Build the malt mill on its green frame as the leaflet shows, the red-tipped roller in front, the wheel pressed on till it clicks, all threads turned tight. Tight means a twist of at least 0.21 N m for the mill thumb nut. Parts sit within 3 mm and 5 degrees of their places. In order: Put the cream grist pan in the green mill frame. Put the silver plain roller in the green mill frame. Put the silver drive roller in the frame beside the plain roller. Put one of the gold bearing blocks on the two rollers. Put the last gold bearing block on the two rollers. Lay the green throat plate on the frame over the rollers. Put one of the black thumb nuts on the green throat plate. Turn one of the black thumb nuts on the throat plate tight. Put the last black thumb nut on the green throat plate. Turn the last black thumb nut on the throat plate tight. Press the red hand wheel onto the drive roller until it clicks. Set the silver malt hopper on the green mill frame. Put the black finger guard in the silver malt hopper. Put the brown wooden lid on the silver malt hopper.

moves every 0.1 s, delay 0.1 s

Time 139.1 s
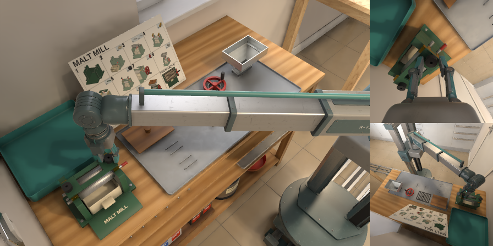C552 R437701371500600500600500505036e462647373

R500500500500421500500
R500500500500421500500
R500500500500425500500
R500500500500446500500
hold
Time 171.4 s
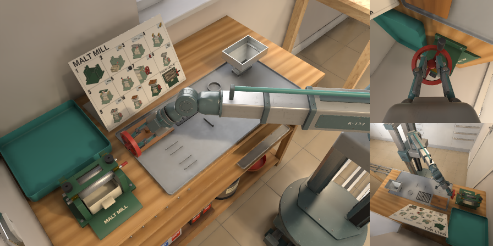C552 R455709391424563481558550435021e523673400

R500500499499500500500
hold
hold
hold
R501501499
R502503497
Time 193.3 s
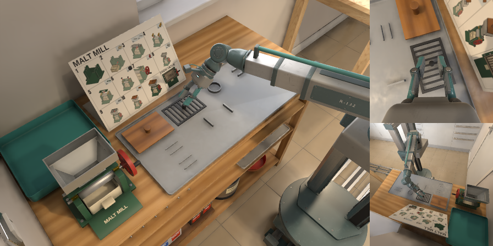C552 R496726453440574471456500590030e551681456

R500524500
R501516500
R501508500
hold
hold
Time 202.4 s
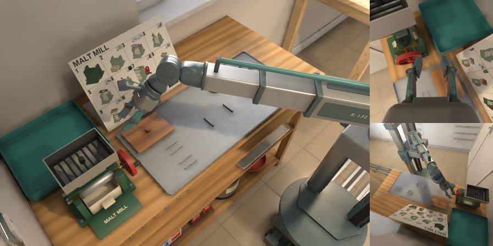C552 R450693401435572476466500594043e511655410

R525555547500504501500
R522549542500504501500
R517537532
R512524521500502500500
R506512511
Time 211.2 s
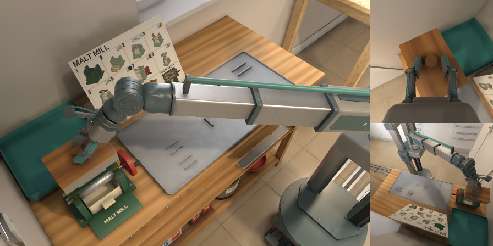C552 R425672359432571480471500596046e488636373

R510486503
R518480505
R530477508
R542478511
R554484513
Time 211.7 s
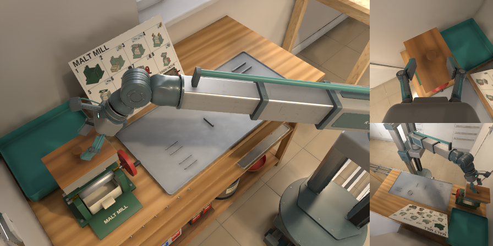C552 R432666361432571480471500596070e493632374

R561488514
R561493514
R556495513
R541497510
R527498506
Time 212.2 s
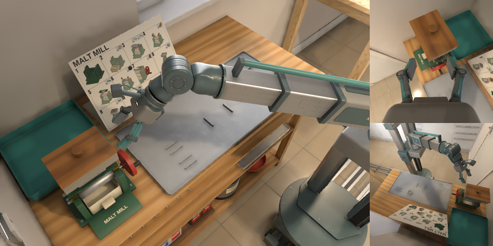C552 R456661366432571480471500596070e516628379

R514500503
hold
hold
R501499500
hold
hold
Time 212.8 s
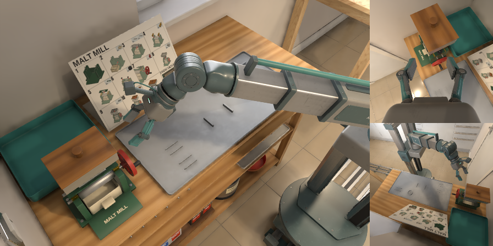C552 R461661368432571480471500596070e523628380

R500500500
hold
hold
hold
hold
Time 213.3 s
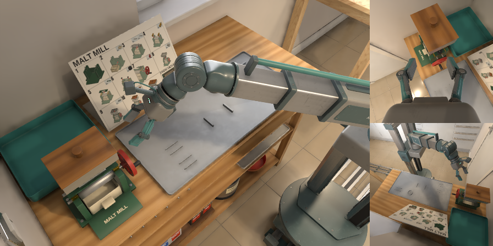C552 R461661368432571480471500596070e523628380

hold
hold
hold
hold
hold
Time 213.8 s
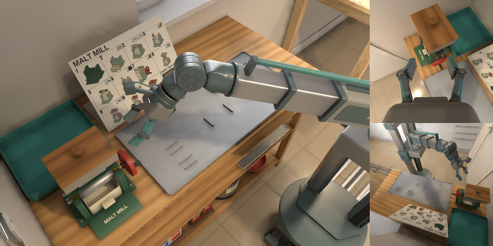C552 R461661368432571480471500596070e523628380

done
